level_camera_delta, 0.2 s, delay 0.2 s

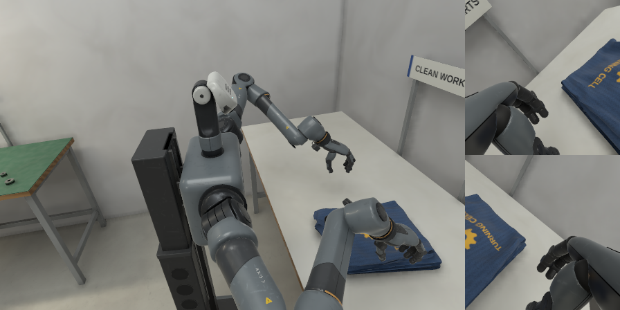R 373 664 519, 6 100 2, 99 -7 15, 46, tips 16 15 124, 26 78 124, 6 78 125, -15 78 121. L 362 662 937, 7 100 -1, -99 7 8, 46, tips 17 -15 123, 26 -78 125, 6 -78 124, -15 -78 121. Base. Camera 1655, -5 51 86, 99 11 0

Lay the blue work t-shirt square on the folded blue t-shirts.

R491500493500500501501t500500500i500500500m500500500r500500500 L491500507501500500501t500500500i500500500m500500500r500500500
